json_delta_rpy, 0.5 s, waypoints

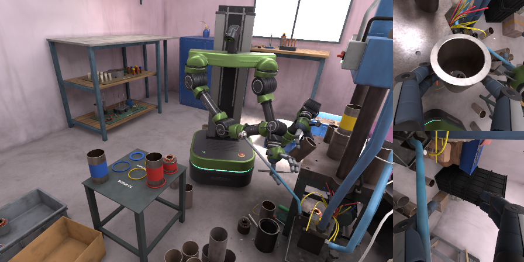R 722 246 527, 91 25 -33, 19 44 87, 80, tips 0 -49 146, 12 47 147, -12 48 146. L 514 377 558, 55 2 -83, 52 -79 32, 62, tips 0 40 145, 12 -39 147, -12 -39 147. Base. Camera 1541 -83 1119, -89 -7 -45, -10 99 4

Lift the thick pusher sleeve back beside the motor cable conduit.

{"right": {"position": {"x": 1.0, "y": 4.9, "z": 7.2}, "rotation": {"roll": 1.3, "pitch": -0.3, "yaw": -0.4}, "grip": 0.52, "thumb": {"thumb_x": 0.0, "thumb_y": 10.6, "thumb_z": 1.0}, "index": {"index_x": 0.0, "index_y": -0.4, "index_z": -0.1}, "middle": {"middle_x": 0.0, "middle_y": -0.3, "middle_z": 0.4}}, "left": {"position": {"x": 32.2, "y": 101.6, "z": 18.7}, "rotation": {"roll": 26.4, "pitch": -9.6, "yaw": -5.7}, "grip": 0.38, "thumb": {"thumb_x": 0.0, "thumb_y": -35.9, "thumb_z": -10.7}, "index": {"index_x": 0.0, "index_y": 31.2, "index_z": -8.0}, "middle": {"middle_x": 0.0, "middle_y": 30.6, "middle_z": -7.4}}, "base": {"forward": -0.1, "left": -0.1, "turn_left": 0.0}}
